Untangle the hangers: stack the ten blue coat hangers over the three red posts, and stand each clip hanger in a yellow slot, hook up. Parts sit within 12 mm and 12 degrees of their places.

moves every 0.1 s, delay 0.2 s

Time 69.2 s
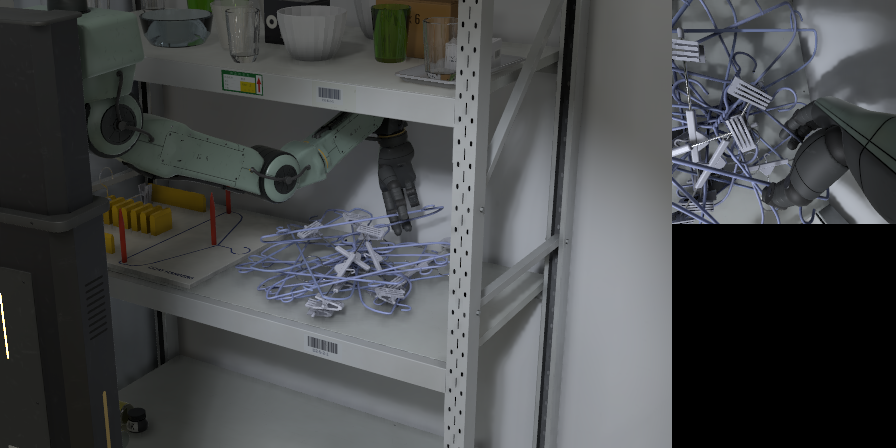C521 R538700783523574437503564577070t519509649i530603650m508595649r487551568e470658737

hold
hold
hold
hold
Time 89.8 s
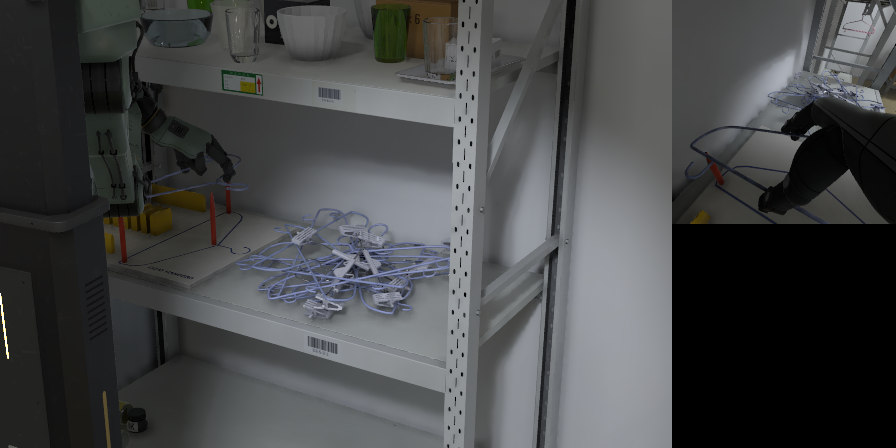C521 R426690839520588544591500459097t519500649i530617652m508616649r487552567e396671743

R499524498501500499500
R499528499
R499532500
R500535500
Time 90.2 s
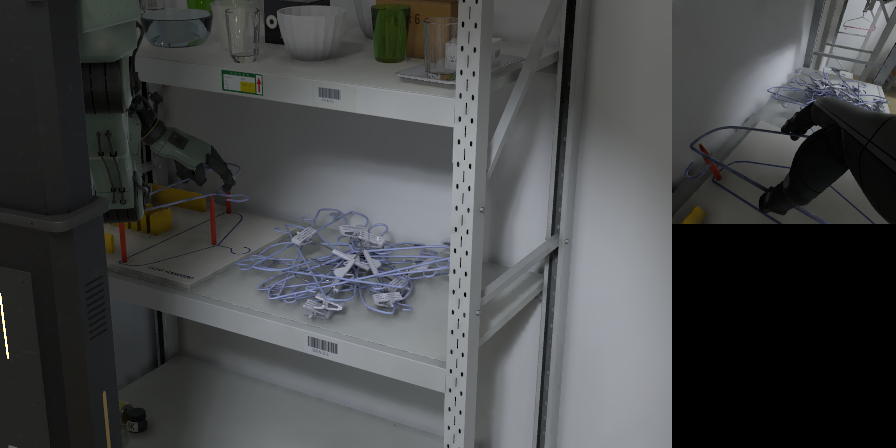C521 R426699839520587545591500459097t518500649i530617652m509616650r487552567e396674739

R500537500
R500535500
R500529500
R500519499
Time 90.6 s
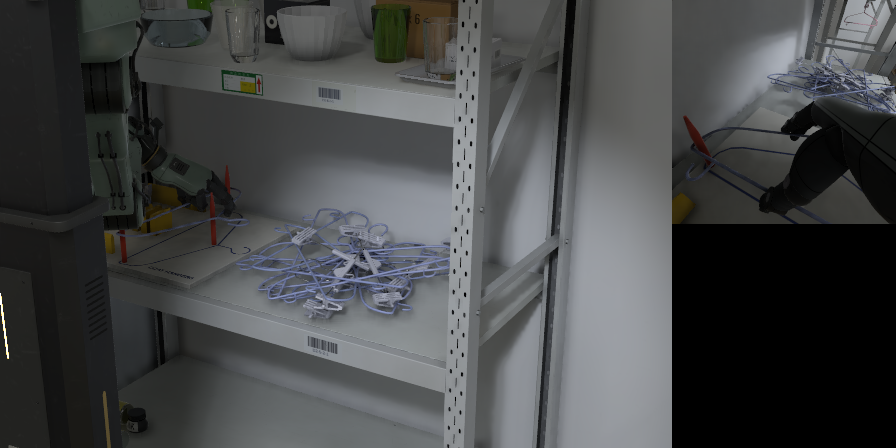C521 R426715839521587545591500459097t518500649i530617652m509616650r487552567e396676737

R500510499t501522501m500487500
R500504500
hold
hold
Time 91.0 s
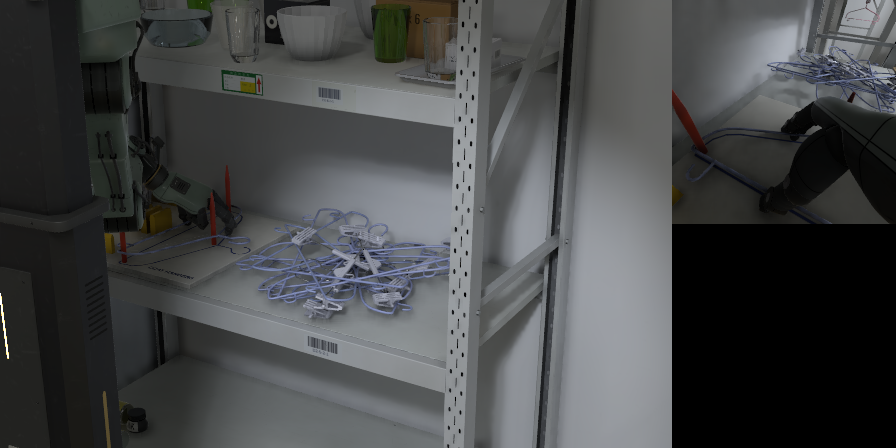C521 R426722839521587545591499459097t518500649i530617652m509616650r487552567e396676737

R500500500500500500500
Rt502522501
hold
hold
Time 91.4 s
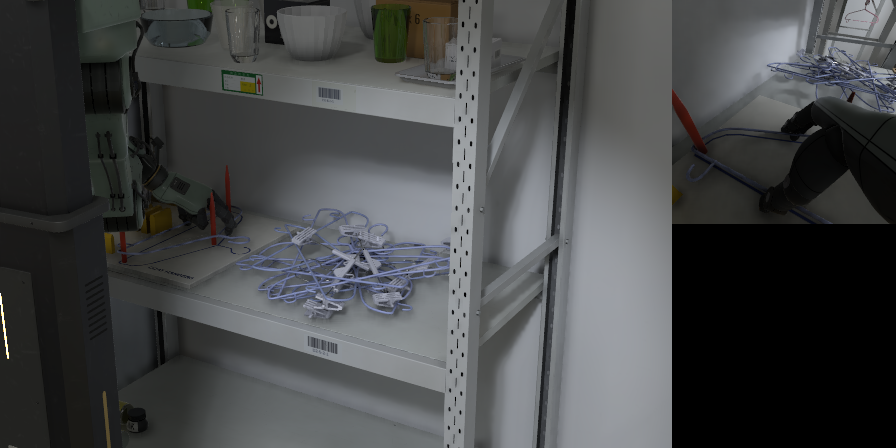C521 R426722839522587545591499459097t518500649i530617652m509615650r487552567e396676737

Rt501513501i499495501m500493500
Rt500502500i500499500m500499500
Rt499500500i500501500m500501500
Rt499500500
Rt499500500i500501500m500501500
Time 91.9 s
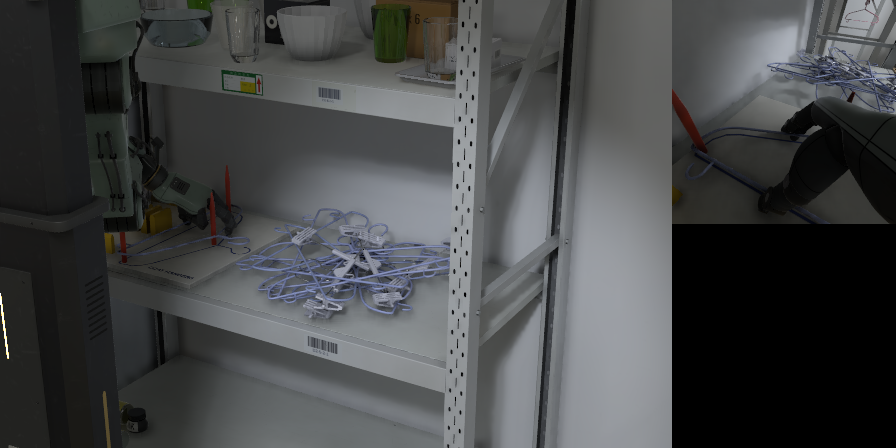C521 R426722839521587545591499459099t519498649i530618651m509616650r487552567e396676737

hold
Rt500498501m500504500
Rt501492499i500503499m500510500r500498505
Rt501490498i500504499m499511500r500499506
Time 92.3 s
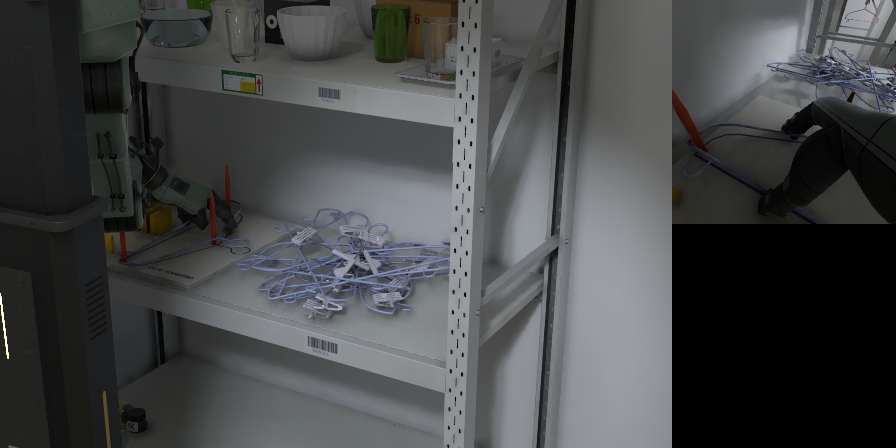C521 R426722839521587545591499459103t518496649i531619651m509618650r487552567e396676737

Rt501493498i500505498r500499506
Rm499500500r500499506
Rm500498500r500498505
Rr500498504
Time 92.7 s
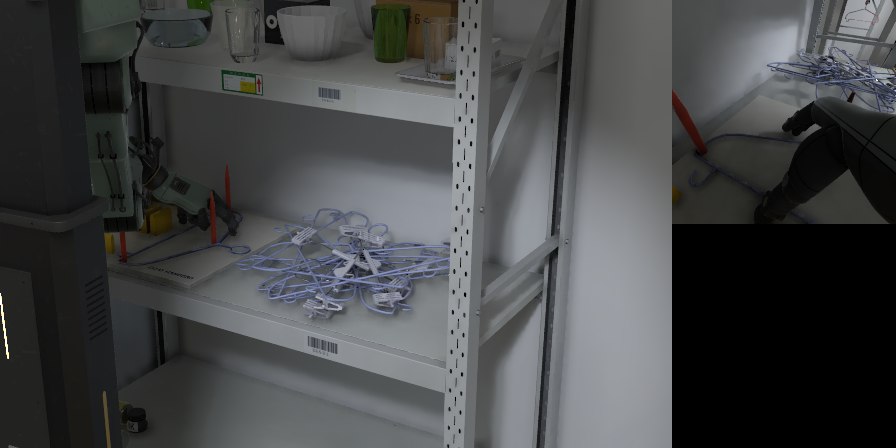C521 R426722839521587545591499459115t519487647i531624649m508628650r487550575e396676737

Ri500501500m500498500
Rm500499500
Rr500500501
hold
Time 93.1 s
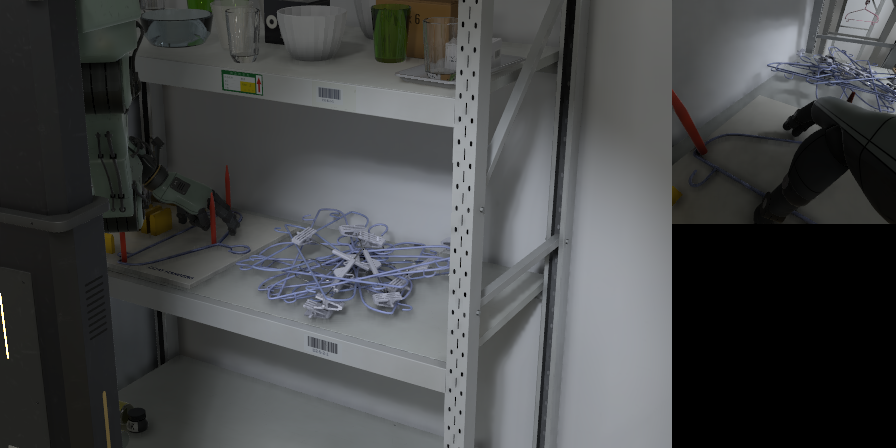C521 R426722839521587545591499459115t519487647i531626649m508626650r487548579e396676737

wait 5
R500499500
R500497500
R500489500
R500475500
R500470500
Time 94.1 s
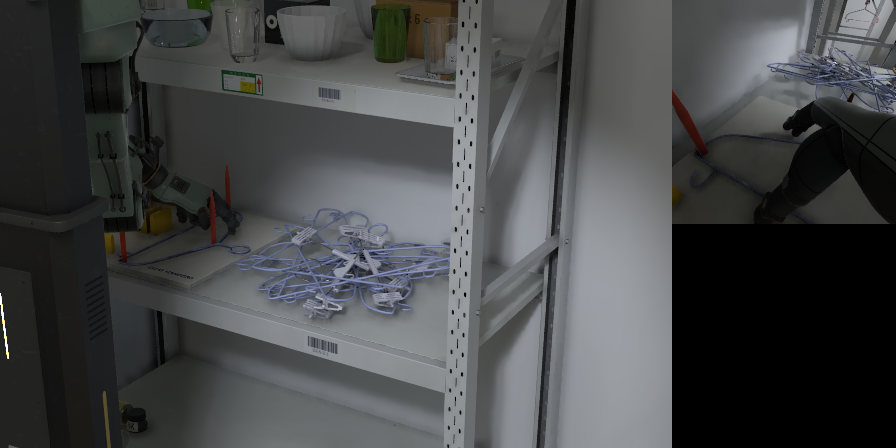C521 R426720839521587545591499459115t519487647i531626649m508626650r487548580e396676737

R500479500
R500490500
R500496501
hold
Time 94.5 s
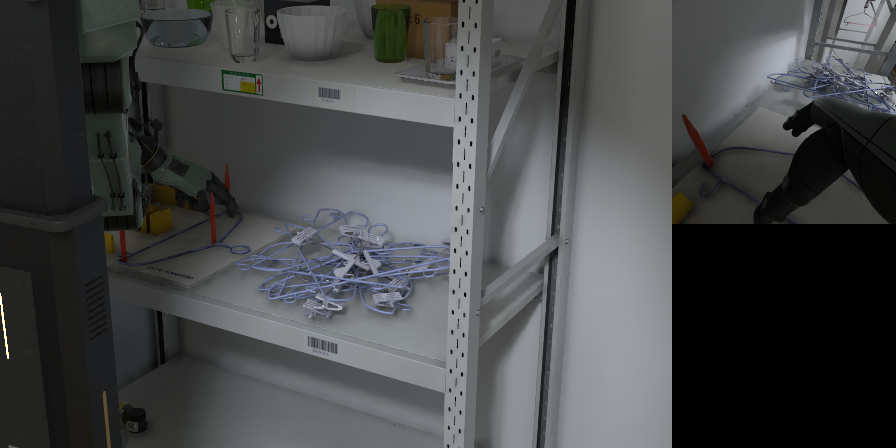C521 R426710838521587545591499459115t519487647i531626649m508626650r487548580e396676738

hold
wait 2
R500500500499500500500t500502501i500498501
R500498500498499499500t500509501i500493501m500496500
R499494501495497497500t500512501i500490501m500492500
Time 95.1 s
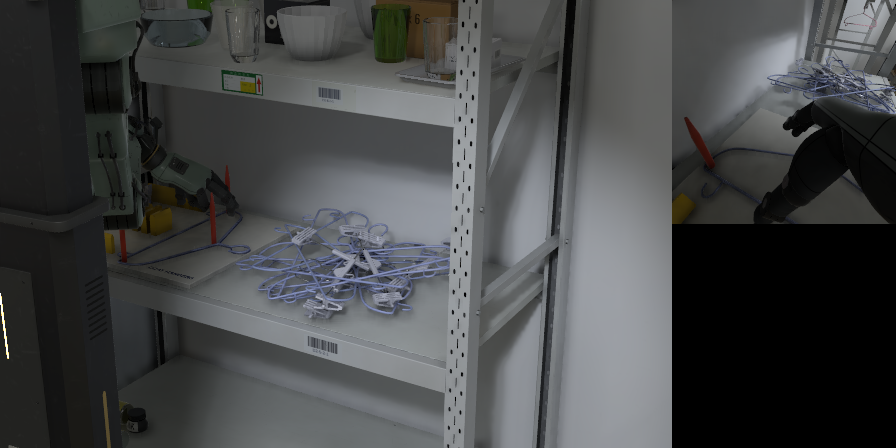C521 R426710839521587545591499459115t519487647i531626649m508626650r487548580e396675738

R497488503489494494500t500513501i500490500m500490500
R495483506483491490500t500511500m500490500
R495481507481489489500t500511500i500494499m500490500
R497482505481489489500t500505500i500493500m500490500
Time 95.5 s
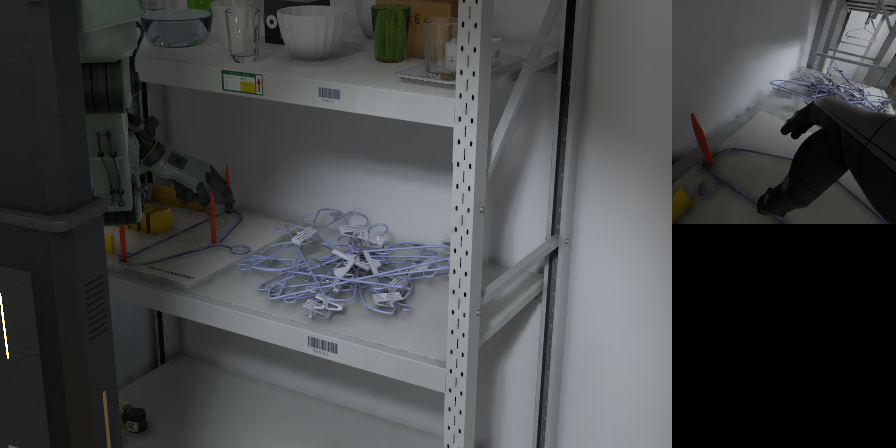C521 R425706839525590535593488466094t520501649i530612651m508616650r487548580e393671743

R506485500481491491500t500505500i500491500m500489500
R519488495482493495500i500501500m500499500
R536493488483495499500t500512500i500499500m500498500r500501498
R548497483484498502500t499500500m500497500r500501500
